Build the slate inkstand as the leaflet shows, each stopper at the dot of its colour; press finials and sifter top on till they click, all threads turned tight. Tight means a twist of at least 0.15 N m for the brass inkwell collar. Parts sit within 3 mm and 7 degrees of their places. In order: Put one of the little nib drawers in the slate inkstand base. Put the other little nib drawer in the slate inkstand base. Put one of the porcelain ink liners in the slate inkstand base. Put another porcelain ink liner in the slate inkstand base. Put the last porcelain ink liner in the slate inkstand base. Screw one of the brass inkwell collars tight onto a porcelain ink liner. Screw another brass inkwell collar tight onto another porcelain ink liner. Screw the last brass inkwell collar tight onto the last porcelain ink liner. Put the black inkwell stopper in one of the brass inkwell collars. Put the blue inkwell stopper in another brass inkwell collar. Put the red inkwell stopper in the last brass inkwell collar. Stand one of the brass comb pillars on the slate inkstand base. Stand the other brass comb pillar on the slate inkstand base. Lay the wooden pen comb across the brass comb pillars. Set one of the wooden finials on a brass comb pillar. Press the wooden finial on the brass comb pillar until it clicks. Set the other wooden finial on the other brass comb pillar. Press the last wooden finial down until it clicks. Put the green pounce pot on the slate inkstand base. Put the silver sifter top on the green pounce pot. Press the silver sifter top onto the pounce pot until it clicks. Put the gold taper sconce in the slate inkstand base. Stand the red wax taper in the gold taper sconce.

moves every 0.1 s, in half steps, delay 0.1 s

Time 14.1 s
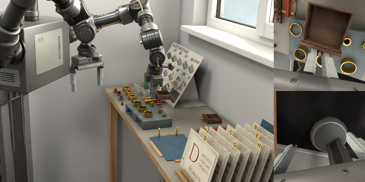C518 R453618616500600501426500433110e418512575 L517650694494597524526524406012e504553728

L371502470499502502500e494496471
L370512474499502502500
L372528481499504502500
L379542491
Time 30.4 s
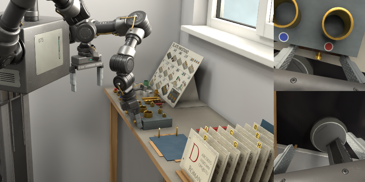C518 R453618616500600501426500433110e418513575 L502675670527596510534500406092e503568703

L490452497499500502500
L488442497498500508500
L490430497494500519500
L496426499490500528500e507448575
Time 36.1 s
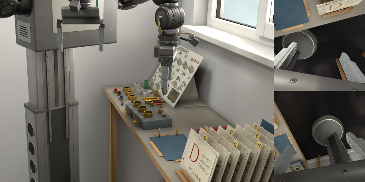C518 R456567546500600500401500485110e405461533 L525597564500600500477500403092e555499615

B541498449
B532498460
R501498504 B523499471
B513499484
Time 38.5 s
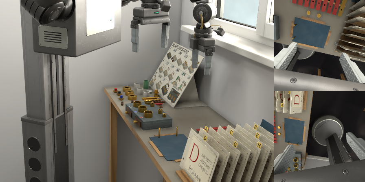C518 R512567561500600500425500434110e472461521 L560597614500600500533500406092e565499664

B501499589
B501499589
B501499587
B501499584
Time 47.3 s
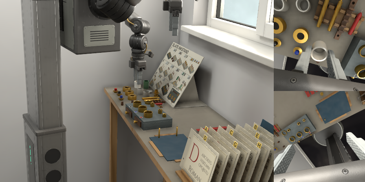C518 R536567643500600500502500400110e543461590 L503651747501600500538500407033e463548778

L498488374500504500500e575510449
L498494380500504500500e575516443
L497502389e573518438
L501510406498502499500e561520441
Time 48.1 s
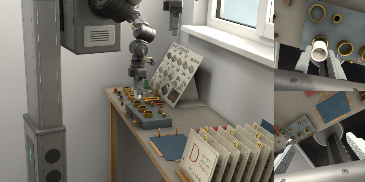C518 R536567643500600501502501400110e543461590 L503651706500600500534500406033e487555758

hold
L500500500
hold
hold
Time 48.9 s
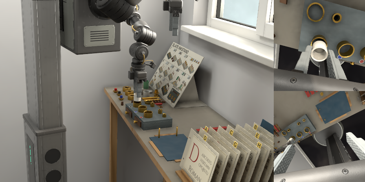C518 R536567643500600500502500400110e543461590 L503654705500600500534500406033e487557757

L500510500
L501510498
L501510498
L498514499
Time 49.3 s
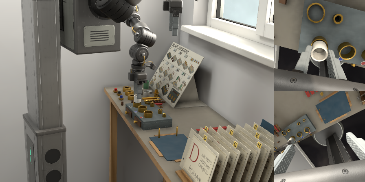C518 R536567643500600500502500400110e543461590 L503656706500600500534500406033e487558757

L500518500
L500524500
L500528500
L498530499
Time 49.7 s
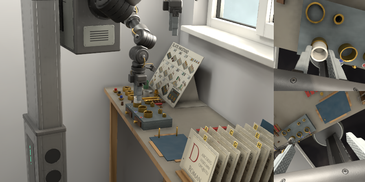C518 R536566643500600501502501400110e543461590 L503658705500600500534500406033e487560757

L498530499
hold
hold
L500508500
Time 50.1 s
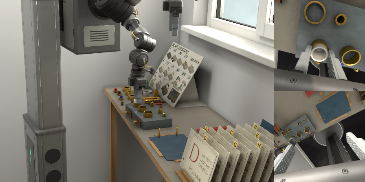C518 R536567643500600500502500400110e543461590 L503662705500600500534500406033e486563756

L500502500
hold
hold
hold
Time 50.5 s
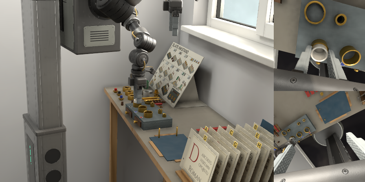C518 R536567643500600500502500400110e543461590 L503662705500600500534500406033e486563756

L500500500500500500511
hold
hold
hold
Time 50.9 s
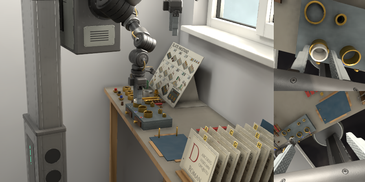C518 R536567643500600500502500400110e543461590 L503662705500600500534500406044e486563756

L500498500
L499482502
L500466506
L502460528500504500500
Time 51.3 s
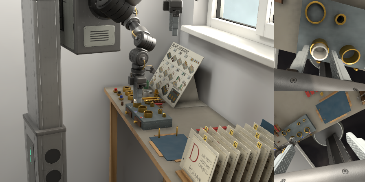C518 R536567643500600500502500400110e543461590 L503659706500600500534500406044e486562756

L502464557500508500506
L505474589500512500500
L506484612500514500500
L507492625500518500500e434464560
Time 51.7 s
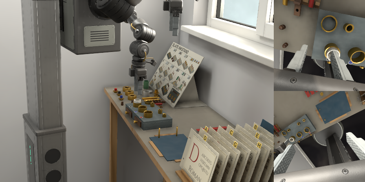C518 R536567643500600501502501400110e543461590 L504653719500600500528500404050e481555764

L507496625500520500500e437466552
L509502626500522500500e441472543
L509506624500522500500
L509510626500522500500
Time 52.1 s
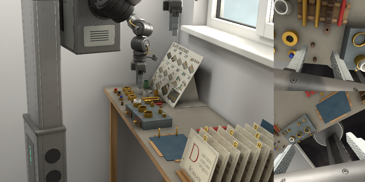C518 R536567643500600500502500400110e543461590 L505653745500600500514500401050e468548775

L509510626500520500500
L508514621500520500500
L507518617501518498500
L507520598501514498500
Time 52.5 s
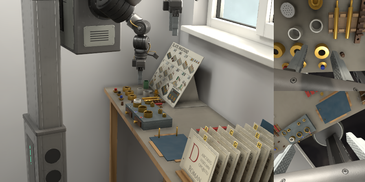C518 R536567643500600500502500400110e543461590 L507655770500600499499499400050e461547779

L503522580502510499500
L502524549
L501526523
L502516507
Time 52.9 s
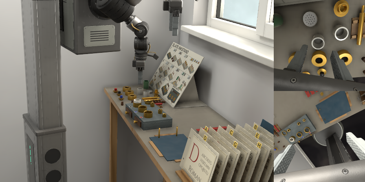C518 R536567643500600500502500400110e543461590 L507660785500600500494500400050e461549778

hold
L500500500500500500500
hold
hold
L501510498
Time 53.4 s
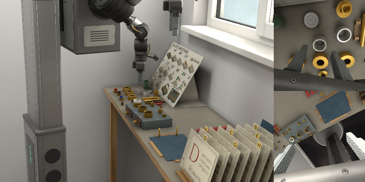C518 R536567643500600500502500400110e543461590 L508662785500600500494500400050e462551778

L501522498
L499532498
L500536500
L500534500
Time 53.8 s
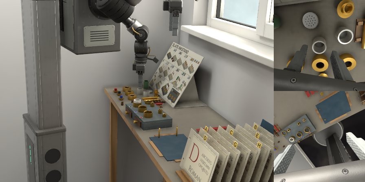C518 R536567643500600500502500400110e543461590 L508665785500600500494500400050e463554777

L500528500
L498518499
L500512500
hold
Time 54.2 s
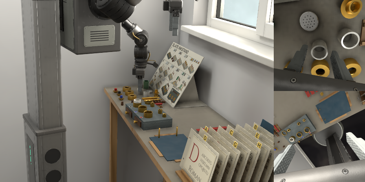C518 R536567643500600500502500400110e543461590 L507671785500600500494500400050e464558774

hold
hold
L500500500500500500475
hold
hold
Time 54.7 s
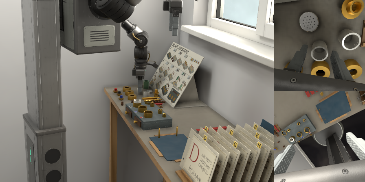C518 R536567643500600500502500400110e543461590 L508672785500600500494500400050e464559774

hold
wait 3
L501500498500500500490
hold
hold
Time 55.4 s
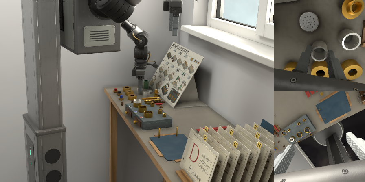C518 R536567643500600500502500400110e543461590 L508672785500600500494500400032e464559774

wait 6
L500482500
L499462496
L500440479e486450521
L498432456500502500500e490442520
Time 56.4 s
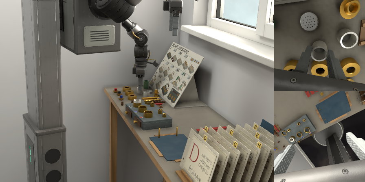C518 R536567643500600500502500400110e543461590 L508669785500600500493500400032e463556776

L501430427e491448516
L501440404499504502500
L501452390
L501464384499504502500
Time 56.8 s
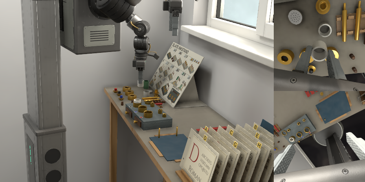C518 R536567643500600500502500400110e543461590 L508655771501600500492500400032e461546779

L502474380500504500500
L503480378500506500500
L501486377e556502466
L500490379498504501500e562506458
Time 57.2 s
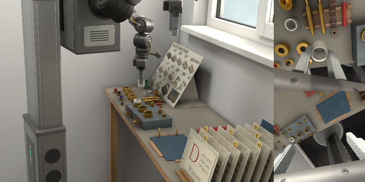C518 R536567643500600500502500400110e543461590 L508649747501600501489501401032e467544776

L500492379498504501500e567508451
L501496375498506499500
L501500375500506500500
L501504377
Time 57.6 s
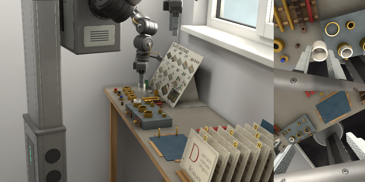C518 R536567643500600500502500400110e543461590 L508648722500600500486500401032e481546766

L499508383500504500500
L500510394
L499514412
L501516432500502500500
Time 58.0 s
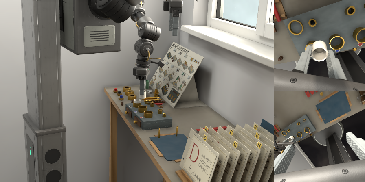C518 R536567643500600500502500400110e543461590 L509649698500600500483500401032e495552750

L501522461
L499524483
L499516498
hold
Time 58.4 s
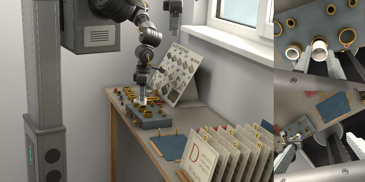C518 R536567643500600500502500400110e543461590 L509653688500600500482500402032e499557742

hold
hold
L500502500
L499506502
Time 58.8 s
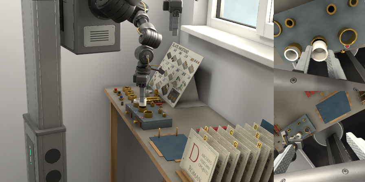C518 R536567643500600500502500400110e543461590 L509654688500600500482500402032e499557742

L499510502
L499510502
L500510500
L498510499
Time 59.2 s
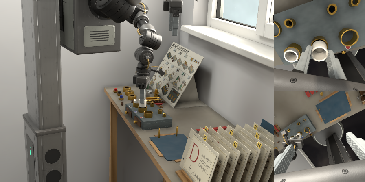C518 R536567643500600500502500400110e543461590 L509656689500600500482500402032e499558742

L499514498
L498518499
L500524500
L500528500
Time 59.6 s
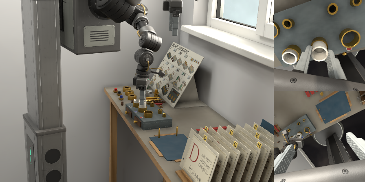C518 R536566643500600501502501400110e543461590 L509658689501600500482500402032e498560741

L499528502
L498528501e497514495
L498522501
L500512500
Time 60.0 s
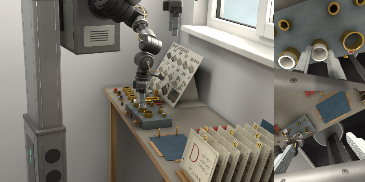C518 R536567643500600500502500400110e543461590 L509662689501600500482500402032e498563741

L498508499
L498502499
hold
hold
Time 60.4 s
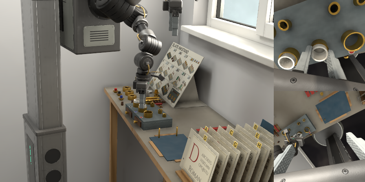C518 R536567643500600500502500400110e543461590 L509662689501600500482500402032e498562741

hold
L500502500500500500511
hold
hold
